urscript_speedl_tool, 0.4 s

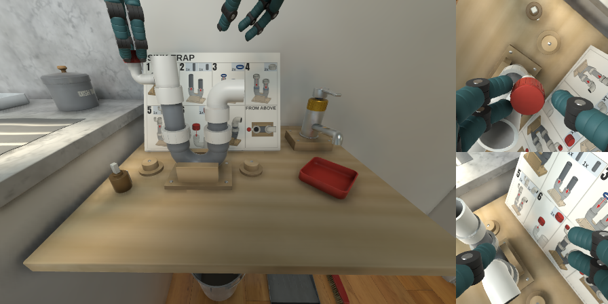R 18 -49 365, -60 70 39, 55 0 84, 62, tips 0 -40 145, 12 38 146, -12 39 146. L -163 -9 320, -1 100 -1, -54 1 84, 33, tips 0 26 146, 12 -24 147, -12 -24 147. Base. Head 1 31. Camera 255, 0 51 86, 100 0 0

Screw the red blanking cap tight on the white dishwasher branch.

speedl(in_tool([0.000, 0.000, 0.000, 0.00, 0.00, 0.00]), a=5) # right
rq_move(129) # right
set_thumb([0.000, 0.000, 0.000]) # right
set_index([0.000, 0.000, 0.000]) # right
set_middle([0.000, 0.000, 0.000]) # right
speedl(in_tool([0.000, 0.000, 0.000, 0.00, 0.00, 0.00]), a=5) # left
rq_move(211) # left
set_thumb([0.000, -0.015, -0.002]) # left
set_index([0.000, 0.011, -0.002]) # left
set_middle([0.000, 0.012, -0.002]) # left
set_base([0.000, 0.000, 0.000])
set_head([0.00, 0.00])
